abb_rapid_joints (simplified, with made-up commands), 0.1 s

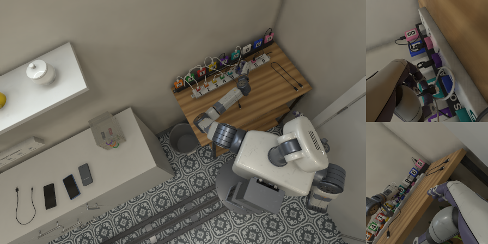R joints -14 16 -6 95 116 -49 -16, 417 -86 842, -3 100 2, 100 3 1, 96, tips 15 -12 123, 21 106 124, 4 106 125, -13 107 122, -28 104 102. L joints 16 31 -26 99 -28 -54 -9, 635 354 892, 47 80 -37, -87 49 -3, 2, tips 18 -34 106, 19 -57 109, 7 -44 65, -10 -42 57, -21 -41 52. Torso joints 722. Base. Camera -201 157 2256, 23 25 -94, 42 -90 -13
T_ROB_R: MoveAbsJ [-14.0,16.0,-5.7,94.9,115.7,-49.3,-15.5], v10, fine, tool0;
T_ROB_R: g_MoveTo 96.0;
T_ROB_R: Set_thumb [15.0,-12.0,123.1];
T_ROB_R: Set_index [21.1,105.7,124.2];
T_ROB_R: Set_middle [4.0,106.3,125.3];
T_ROB_R: Set_ring [-12.5,106.7,121.6];
T_ROB_R: Set_little [-28.1,104.4,102.2];
T_ROB_L: MoveAbsJ [15.6,30.5,-26.0,99.1,-27.9,-54.2,-9.4], v10, fine, tool0;
T_ROB_L: g_MoveTo 2.0;
T_ROB_L: Set_thumb [18.3,-33.7,106.3];
T_ROB_L: Set_index [18.8,-57.1,108.6];
T_ROB_L: Set_middle [6.5,-44.3,64.6];
T_ROB_L: Set_ring [-9.7,-42.2,57.2];
T_ROB_L: Set_little [-21.4,-40.9,51.9];
Set_torso [722.4];
Set_base [0.0,0.0,0.0];

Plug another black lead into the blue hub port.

T_ROB_R: MoveAbsJ [-14.0,16.0,-5.7,94.9,115.6,-49.3,-15.5], v10, fine, tool0;
T_ROB_R: Set_ring [-12.6,106.7,121.6];
T_ROB_L: MoveAbsJ [14.7,31.8,-25.9,99.4,-27.2,-51.2,-8.7], v60, fine, tool0;
T_ROB_L: g_MoveTo 0.3;
T_ROB_L: Set_thumb [18.5,-37.5,104.6];
T_ROB_L: Set_index [19.5,-52.3,106.2];
T_ROB_L: Set_middle [6.5,-44.3,64.2];
T_ROB_L: Set_ring [-9.9,-42.3,57.1];
T_ROB_L: Set_little [-21.0,-40.9,52.0];
Set_base [0.1,-0.1,0.0];
